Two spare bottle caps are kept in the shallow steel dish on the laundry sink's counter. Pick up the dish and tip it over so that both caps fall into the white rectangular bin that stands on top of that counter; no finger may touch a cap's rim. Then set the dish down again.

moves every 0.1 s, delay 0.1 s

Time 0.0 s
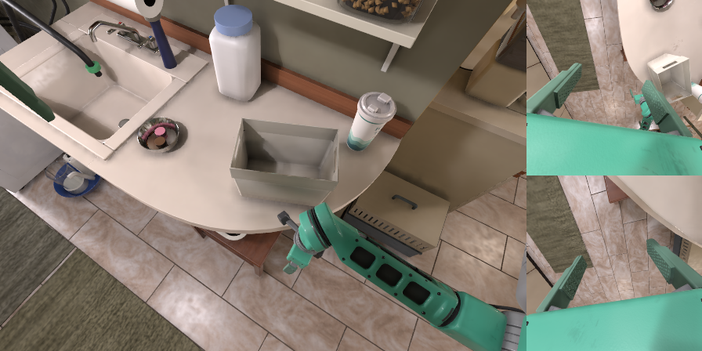C562 R522689289491600500551505586104e605624235 L418564300501600506580496560104e466535222 E442562

hold
E492490
E472465
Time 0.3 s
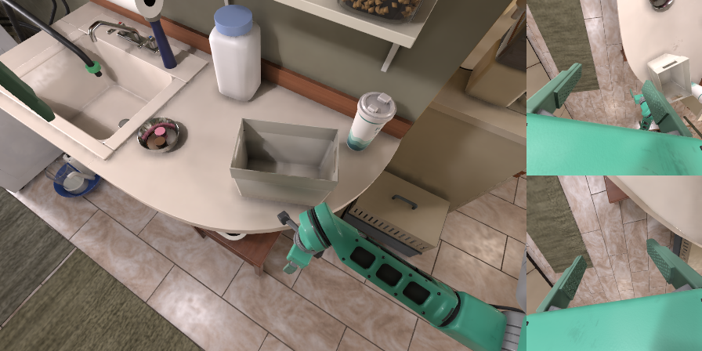C562 R522689289491600500551505586104e605624235 L418564300501600506580496560104e466535222 E442562

E447433
E429410
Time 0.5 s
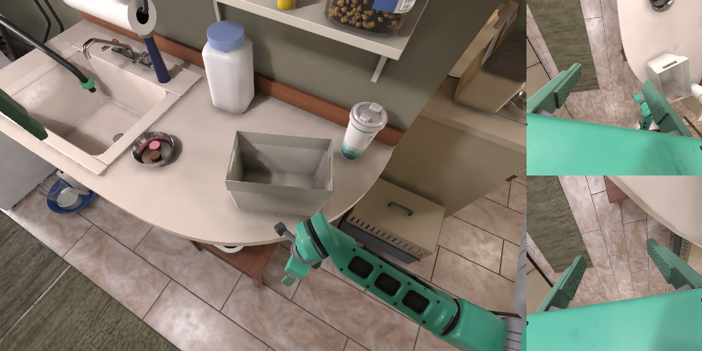C560 R520689289491600499549505587104e605624238 L416565297501600506578496562104e467536221 E437556

E426407
E442427
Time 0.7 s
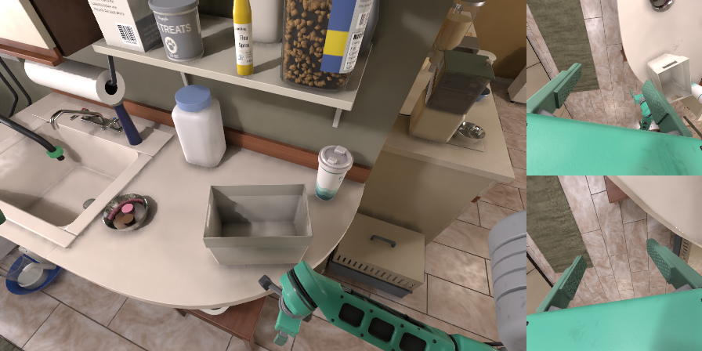C550 R513693286491600498533505594104e605628250 L409568277499600506567496574104e471539210 E428544

hold
hold
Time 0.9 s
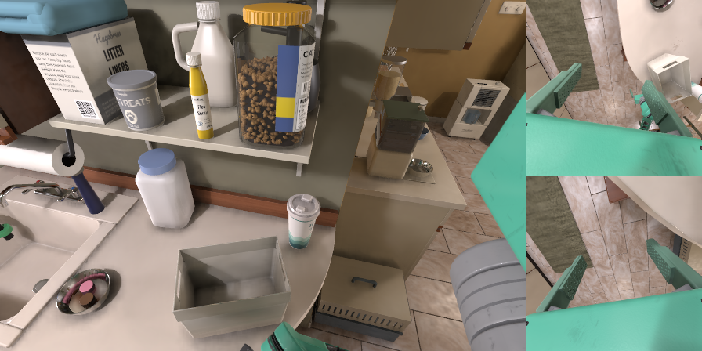C540 R502697289492600497520505598104e599632266 L401573265499600506555496583104e472544207 E422537

hold
hold
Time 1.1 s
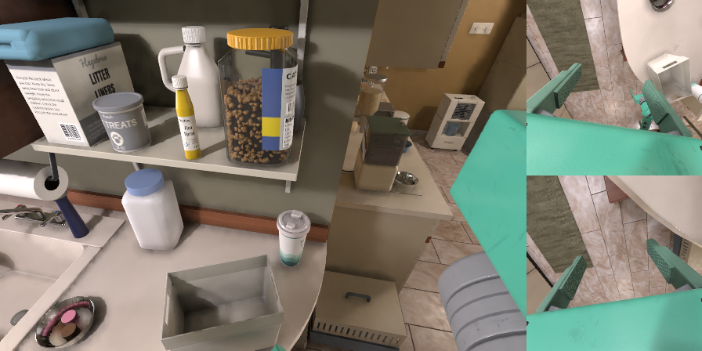C535 R503698288492600496516505599104e600633269 L402574260498600506552496585104e476544205 E421536

hold
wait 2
B501502503
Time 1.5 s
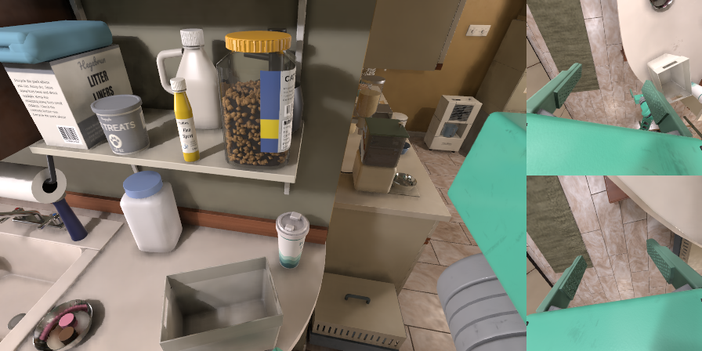C535 R500698285492600496516505599104e598633266 L399573258498600506553496585104e473544203 E421536

B502509514
B502518529
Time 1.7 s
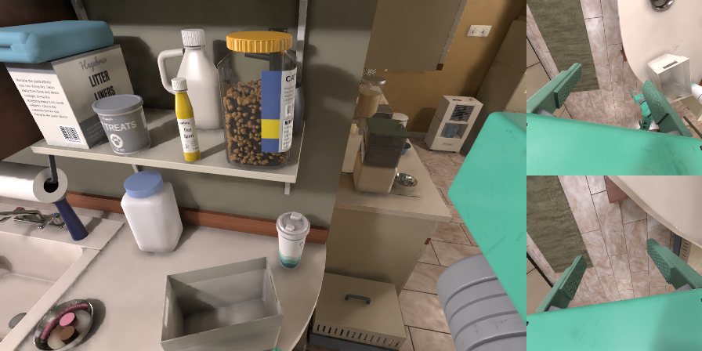C535 R499698284492600496515505599104e597633265 L399573256498600506552495586104e472544201 E421536

B501528544
B502537555
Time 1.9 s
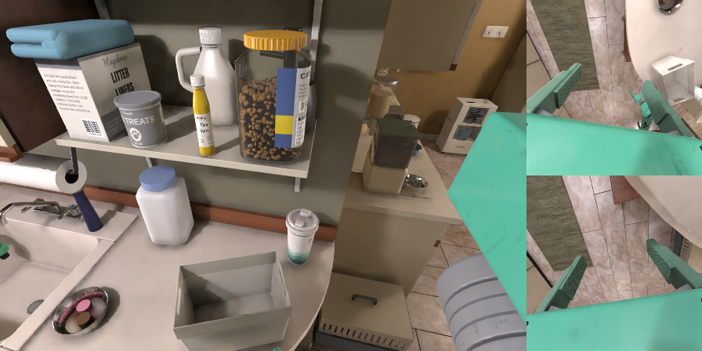C535 R500698284492600496512505599104e598634268 L400574252498600506549496587104e476545200 E421536

B503543565
B506548572
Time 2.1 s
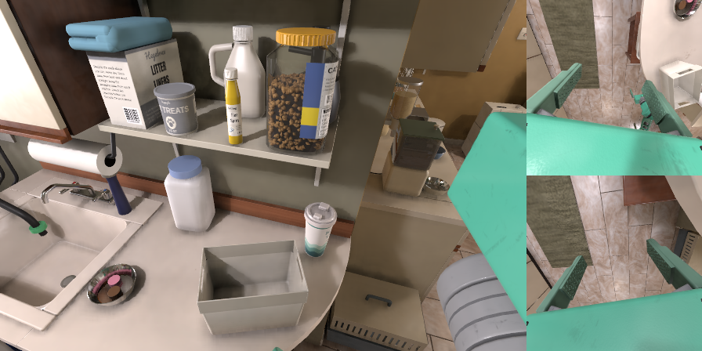C536 R495699279492600496510505599104e594634265 L396575245498600506547496588104e473545195 E421536

B508549575
B509549575
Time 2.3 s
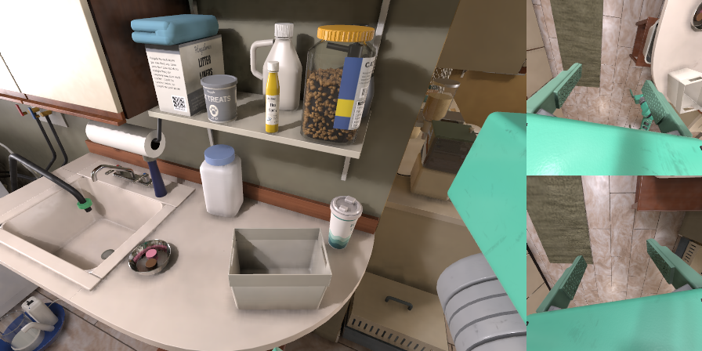C536 R496700277492600496510505599104e595635264 L397576243498600506547495588104e474547193 E421536

B509546571
B508541563
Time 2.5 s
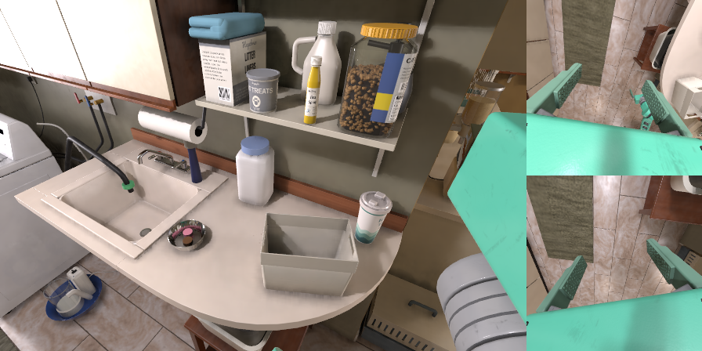C535 R498703277492600496511505599104e596639263 L399579245498600506548495588104e475550194 E421536

B507535554
B506526540
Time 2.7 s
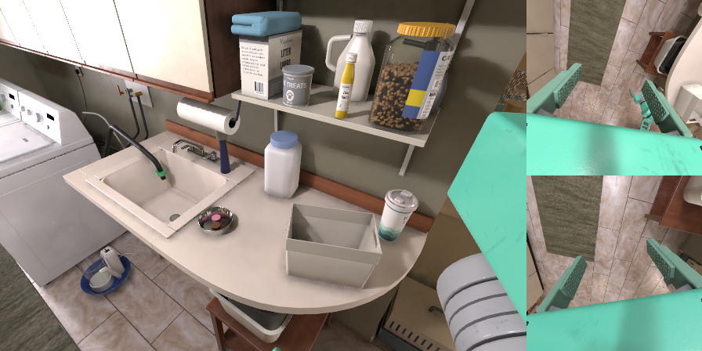C536 R500696285492600496514505599104e598631268 L400572255498600506551495586104e475542202 E421536

B504517527
hold
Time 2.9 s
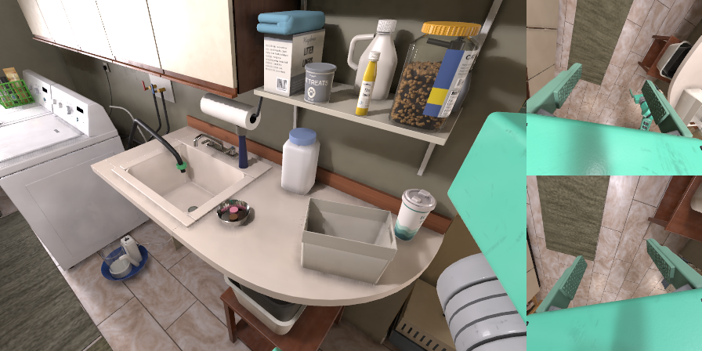C536 R501697283492600496514505599104e599632267 L401573253498600506550495586104e476544201 E421536

hold
hold
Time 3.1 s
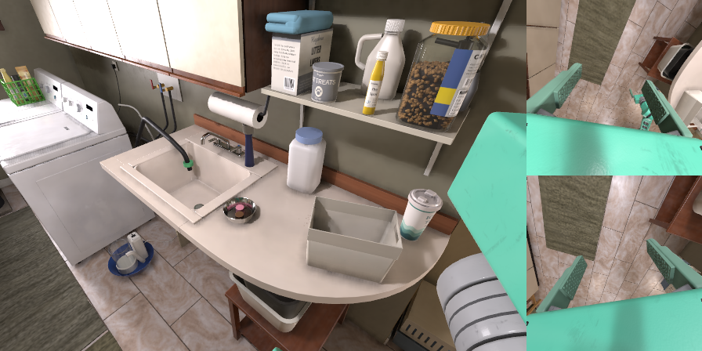C535 R504700283492600496513505599104e602635267 L404576253498600506550495587104e479546200 E421536

hold
hold
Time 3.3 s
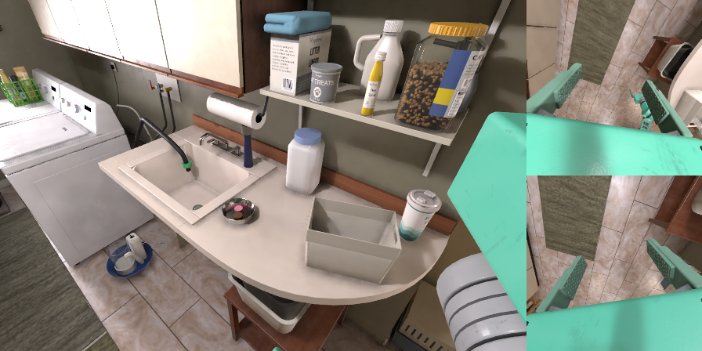C536 R505701286492600496516505599104e603636266 L404576258498600506552495585104e478547203 E421536

hold
R500496504501502500460
R499491510501505500460
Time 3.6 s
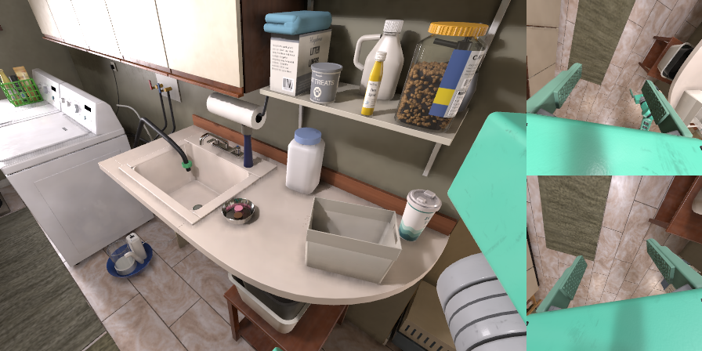C536 R505700286492600496516505599104e603636266 L404576258498600506552496585104e478547203 E421536

R498483521502509500460
R497476531504513500500
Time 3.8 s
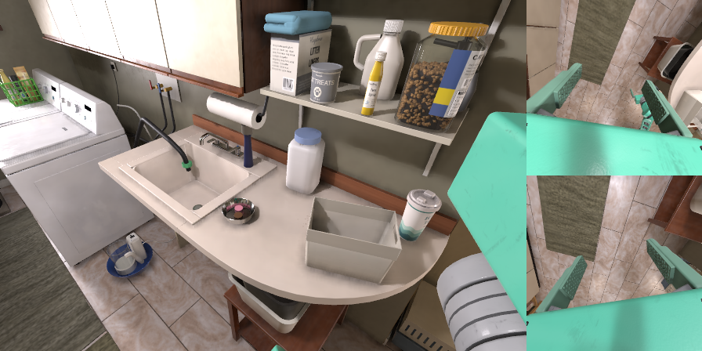C535 R504698285492600497517504598104e601635265 L404576252498600506550496587104e479546200 E421536

R496471542505516500500
R496471548505518500460
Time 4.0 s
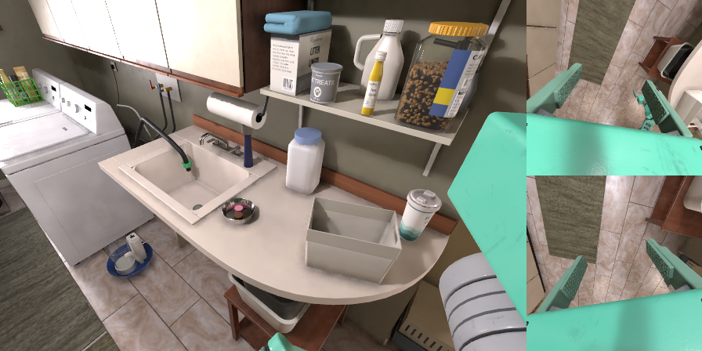C535 R503692292491600501527501596095e597636262 L404576252498600506550496587104e479546200 E421536

R495472554506519501460
R495474556506519501460
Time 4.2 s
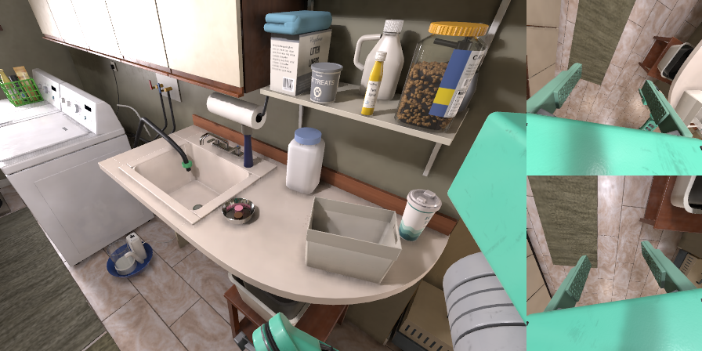C535 R502686302491599505539499592077e591638261 L404576252498600506550496587104e479546200 E421536

R495477557506518501460
R495478559506518502462
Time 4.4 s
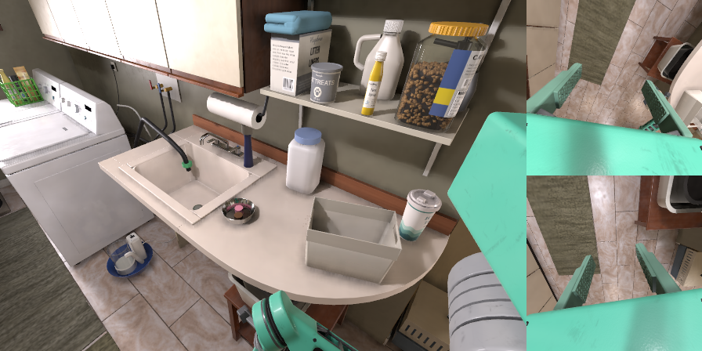C535 R501681314491599510551496586059e584640261 L404576252498600506550496587104e479546200 E421536

R495481560506518502500
R495482561505517503500
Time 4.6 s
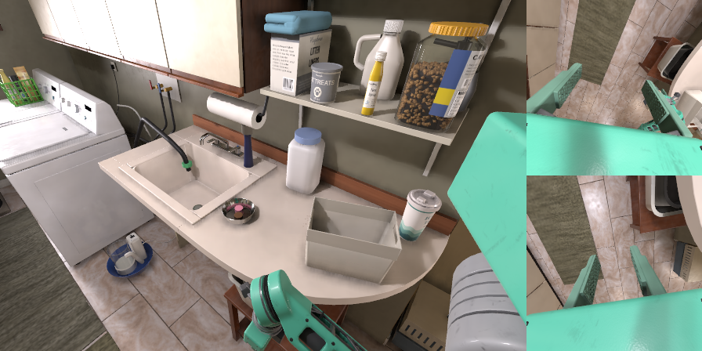C535 R499677325491598515561494579041e577642263 L404576252498600506550496587104e479546200 E421536

R495485561505517503500
R495486561506517503500
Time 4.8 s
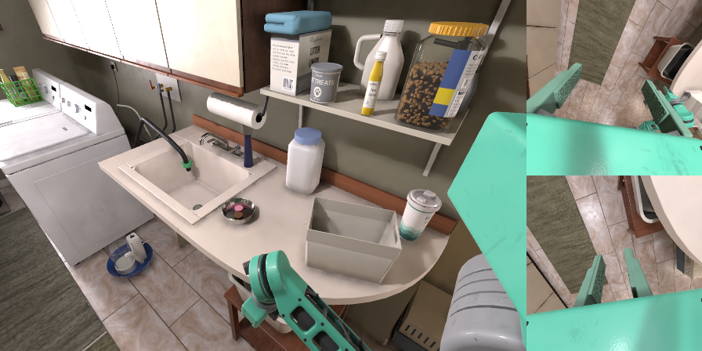C535 R498674338490598519570493571026e569643268 L404576252498600506550496587104e479546200 E421536

R495488560506517504500
R494489561506517505500
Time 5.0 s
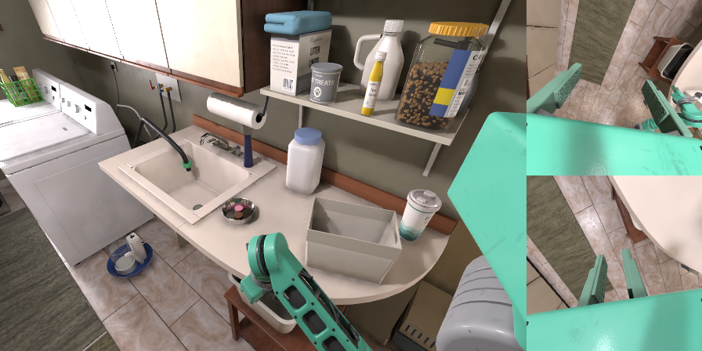C535 R496671350491597524578492562026e563644273 L404576252498600506550496587104e479546200 E421536

R495492562506517505500
R494493561506517505500
